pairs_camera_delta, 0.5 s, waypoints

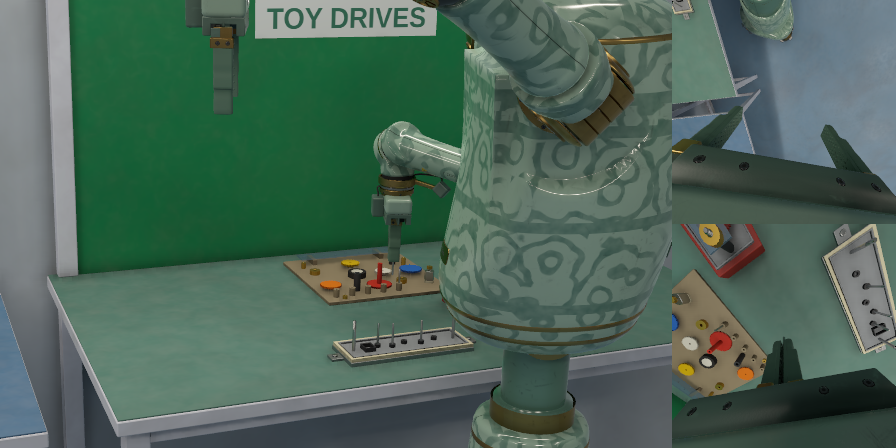R 108 57 2106, -3 96 28, 5 28 -96, 2. L -126 -149 1292, -3 96 27, 4 27 -96, 110. Base. Camera 1550, 3 -96 -27

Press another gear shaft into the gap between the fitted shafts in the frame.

R: position x=+11 y=+58 z=-126 rotation rx=+0.2 ry=-16.0 rz=-4.9 grip=-2 | L: position x=+0 y=+0 z=+0 | base forward=+0 left=+0 turn_left=+0.0
